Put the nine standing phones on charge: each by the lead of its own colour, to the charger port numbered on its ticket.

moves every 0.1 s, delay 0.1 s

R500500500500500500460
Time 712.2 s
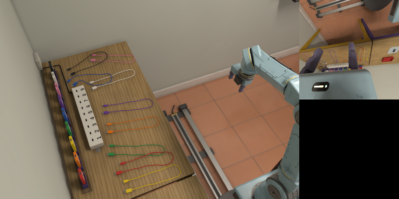C554 R604751441500600500538500408072e632685366

R498500497500500500460
R494501492500500501460
R488503483499500502462
R482504474499500503500
R475506463499500503500
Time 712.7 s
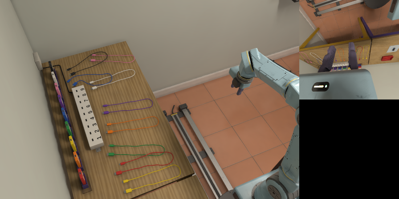C554 R601752436498600499538500408028e632684363

R470507454499500504500
R467508450498500504500
R468508448498500504500
R469509448498500504500
R469509446498500505500
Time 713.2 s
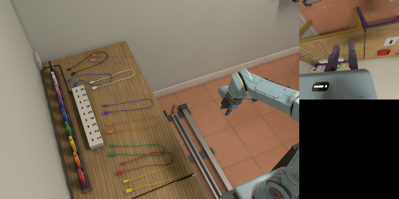C554 R584756410491600497538500408025e637683351

R471509447498500505500
R473509447498500505500
R473510445497500505500
R475510445497500505500
R477510444498500505500
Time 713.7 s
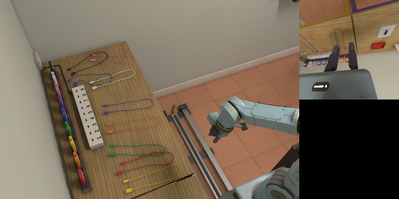C554 R568761380482598493538500408025e642682343

R479510444498500505500
R481510444497500506500
R484511444497500506500e502501492
R488510450498500505500
R491508459498500504500
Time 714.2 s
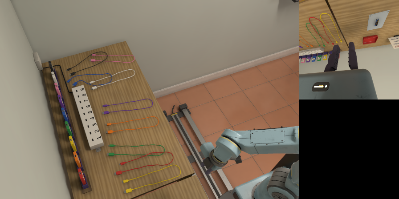C554 R558767349473596489538500408025e644683339

R494506470498500503500
R496503481499500502500
R498502490499500502500
hold
R500500500500500500500
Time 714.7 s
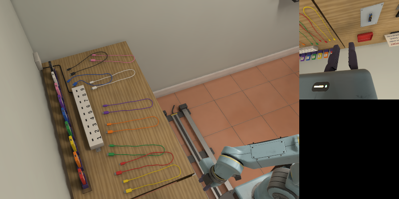C554 R556770337468594487538500407025e644683338

hold
hold
B500498500
B500494500
B500488500
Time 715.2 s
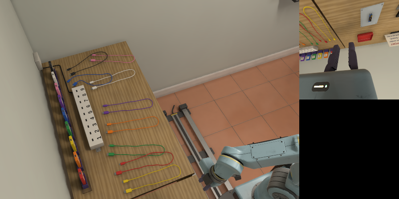C554 R556769338468594487538500407025e644683338

B500481500
B500475500
B500469500
B500464500
B500459500
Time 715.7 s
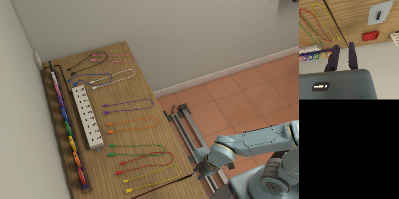C554 R551769350468594487538500407025e640683349

B500454500
B500450500
B500445500
B500442500
B500439500
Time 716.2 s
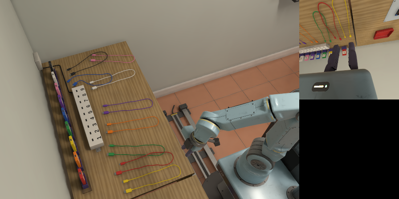C554 R540769375468594487538500407025e630683373

B500437500
B500435500
B500431500
B500429500
B500430500
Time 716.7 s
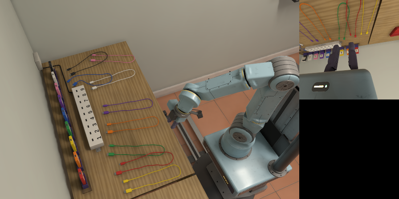C554 R527769409468594487538500407025e616683406

B500430500
B500431500
B500431500
B500433500
B500436500
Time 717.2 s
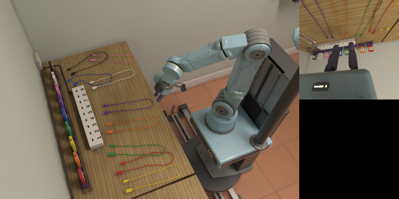C554 R512769445468594487538500407025e602683442

B500437500
B500441500
B500445500
B500448500
B500453500
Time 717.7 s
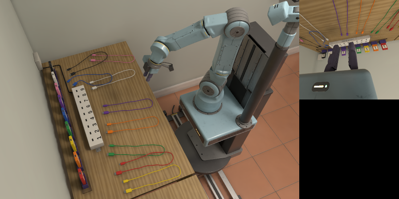C554 R499769475468594487538500407025e589683473

B500456500
B500462500
B500468500
B500474500
B500479500
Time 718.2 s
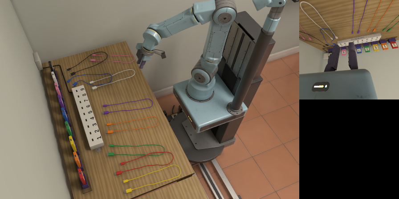C554 R491769495468594487538500407025e580683494

B500485500
B500492500
hold
hold
hold
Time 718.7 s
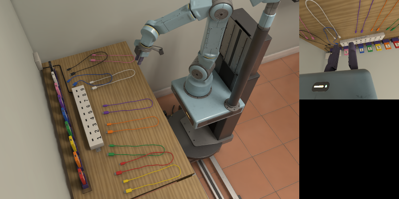C554 R489769500468594487538500407025e577683501

hold
R495501501500498501500
R488502501499496502500
R477503503498494504500
R468504504497491506500
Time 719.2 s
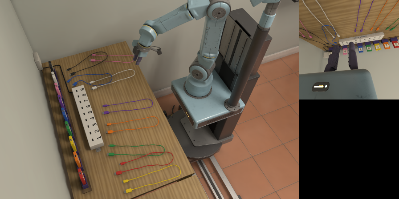C554 R486770500467593485542500409025e575683502

R457506505496487507500
R450508506495485507500
R448510507495485507500
R448511507495486507500
R446512507496486506500
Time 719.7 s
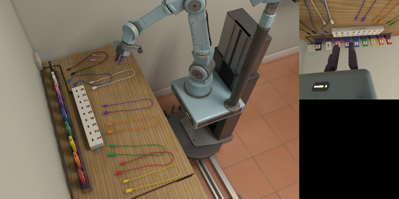C554 R461775503462587468564500423025e552685516

R447514508496486505500e448526537
R448517507496487503500
R448519508497489502500
R448522507499490502500
R449525509501491500500
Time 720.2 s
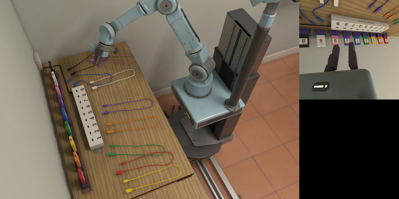C554 R432784507466582454580500441025e523700533

R451529508503494498500
R453533508505496497500
R458536508507498496500
R463537508509501495500
R471534506510503494500
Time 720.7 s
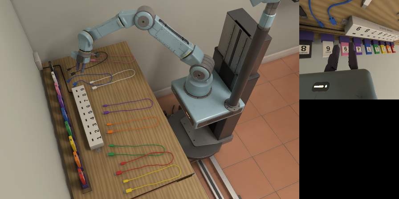C554 R407802511476588459586499448025e497724534

R479528505509503495500
R488519504507503496500
R494511502505503497500
R497505500
hold
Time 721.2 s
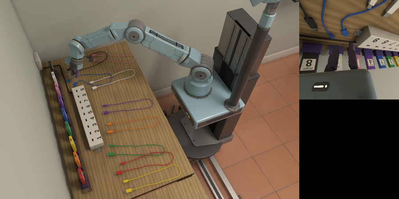C554 R398813513481594471583500444025e485738526

hold
hold
R500503499
R499507499
R498513497
R498518496
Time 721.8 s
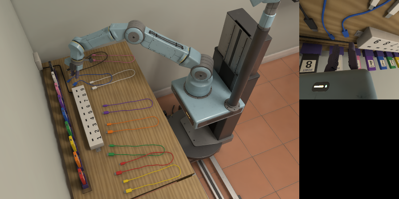C554 R398815513481594472583500444025e485740526

R498520495
R498519495
R497516496
R497512497
R499509498
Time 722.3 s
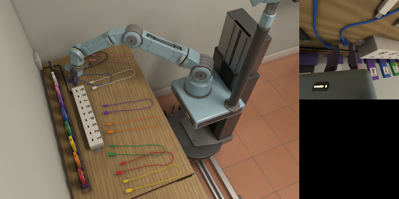C554 R397825511481594472583500444025e482746525

R499505499500499501476
R498502500
R497502501500500500500
hold
hold
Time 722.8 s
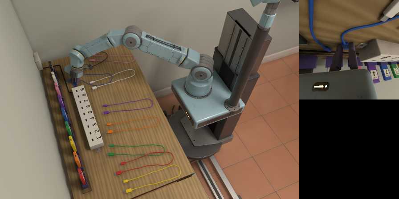C554 R396827510481594471583500445016e481747525

hold
hold
hold
R500496501
R501488501
R503475500500501503500
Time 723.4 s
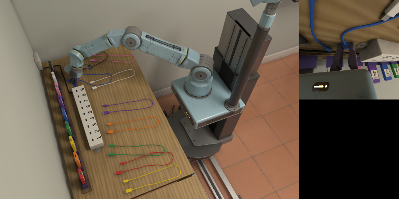C554 R396826511481594471583500445015e481747525

R505465499501503507500
R508460498504504513500
R511459497507504519500
R514466493512496522500
R516476488518485522500
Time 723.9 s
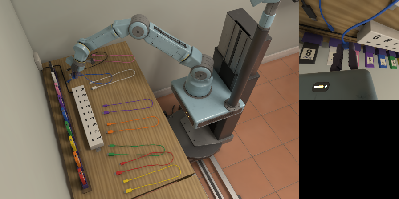C554 R399808510461590478578519441015e492726524

R515484483522478521500
R514489482524474520500
R513494483525472518500
R514496482527472517500
R513497481527473516500
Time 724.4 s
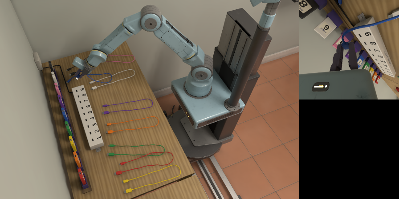C554 R408799502435575489576565493015e505710516

R512498481528473515500
R512499482530474515500e508495460
R512499480530475516500e507498458
R510500481530476516500
R509501480532476516500
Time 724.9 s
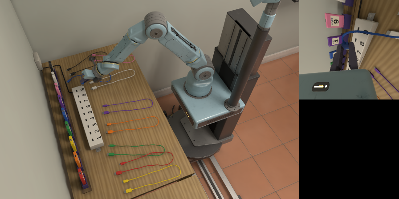C554 R415798491420559488540567563015e510706496

R507503480533477517500
R503505480532477517500
R495510480529477516500
R486515480524477514500e480526485
R480519484517480511500
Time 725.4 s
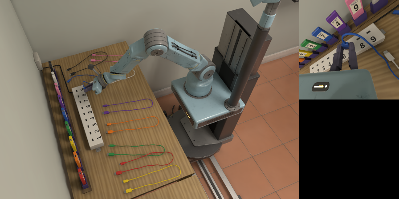C554 R417800480411541479487521597015e509713475

R480521489510485507500
R486517493505491504500
R492512497
R496507498500499500500
hold
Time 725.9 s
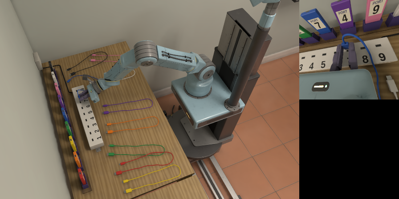C554 R409809475413535465463500593015e499726474

hold
R501501501500499500500
R502503501
R501504501
R500504500
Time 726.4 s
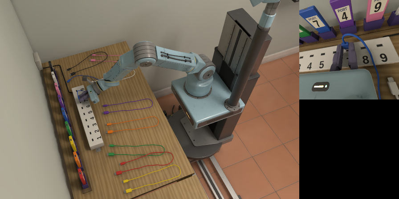C554 R409811475414535464462500592015e498727474

R500504500
R500505500
R500506500
R500508500500500500500
R500510500
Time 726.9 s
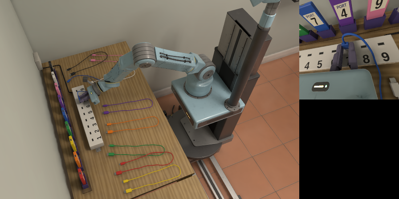C554 R409812474413535464462500592015e497728474

R500513500
R500515500
R500517500
hold
hold
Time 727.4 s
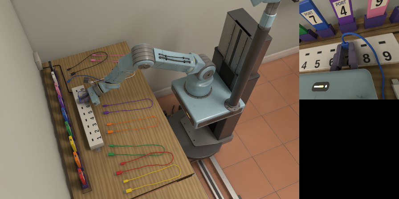C554 R409814474413532463461500592015e495731474

R500509500
R500504500
R500501500
R500499500
hold
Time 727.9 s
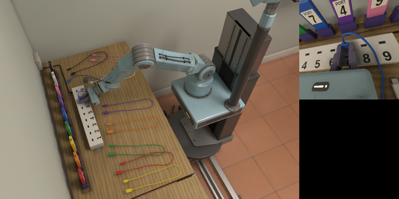C554 R409814474413534464462500592015e496730473

hold
R500499500500500500510
R500500501
R500500502
R500501502
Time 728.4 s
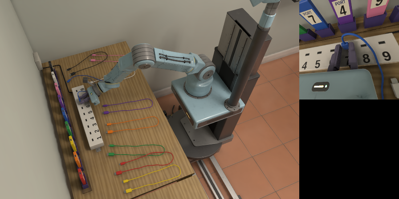C554 R409814475413535464462500592025e496729473

R503499503
R507498504
R510496505
R513495505
R513495505
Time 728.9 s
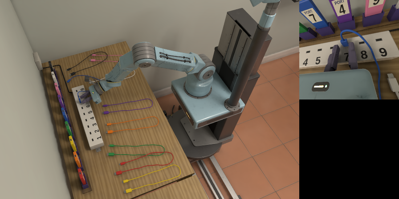C554 R411813476413535464462500592025e497728474

R511496504
R506497503
R502499501
hold
hold
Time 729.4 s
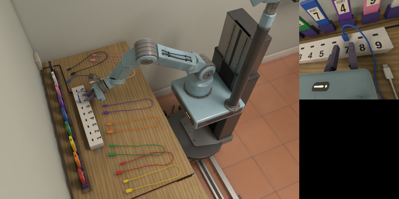C554 R416811478413535464462500592025e499724475

R499496501499502499495
R499491502497506498500
R499483503493511496500
R497477505489516493500
R495473508485521490500
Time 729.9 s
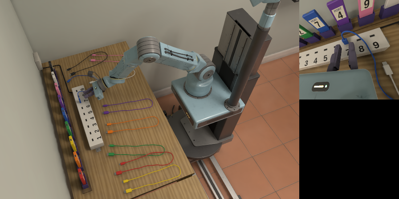C554 R415806479411537472473509596020e502721475

R494471511480525489500
R493473513476526488500
R492477515474526488500
R490481517472527489500
R489485517472526490500
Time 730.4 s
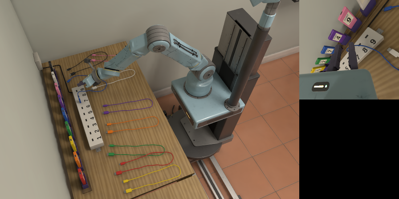C554 R411792486413550496524549584020e512709479

R488490518471526491500
R488492519470527491500
R488496519470527491500
R487498519471527491500
R487501519472527492500
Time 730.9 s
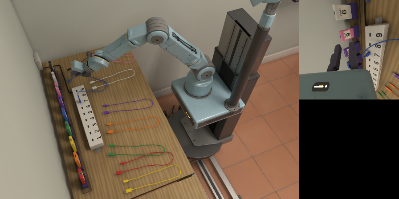C554 R404787497424565506565573523020e511707490

R486503519472527492500
R486506520473527491500e483515506
R485508521473526491500e481518506
R485512520473525490500
R485517522474523487500
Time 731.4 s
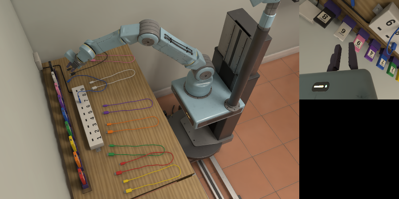C554 R396790507439579502569554451020e502714495

R485524521477516485500
R486531520480509483500
R488536517485498483500
R491538512491489486500
R496533508495485490500
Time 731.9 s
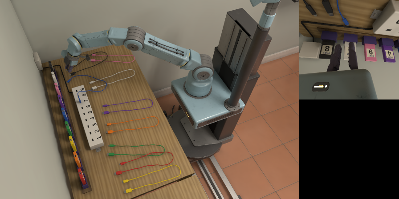C554 R389807518465592480568510428020e485735509

R498527505498483493500
R499519503499486496500
R500513502500491497500
R501505500
R500501500500499500500
